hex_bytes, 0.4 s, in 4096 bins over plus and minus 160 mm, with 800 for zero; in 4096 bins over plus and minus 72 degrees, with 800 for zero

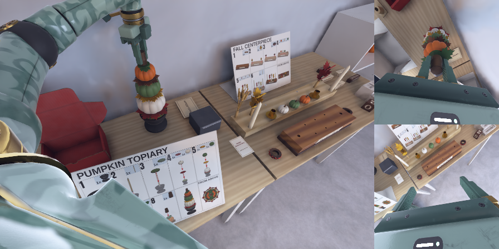R 597 267 207, -1 76 64, 100 0 3, 110. L -161 330 588, 1 100 0, 34 0 94, 28. Base. Head 33 50. Camera 1476, 0 77 64, 100 0 0

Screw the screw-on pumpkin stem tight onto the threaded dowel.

80080080080080080000F8048078027F9801D8DD99800800800800800
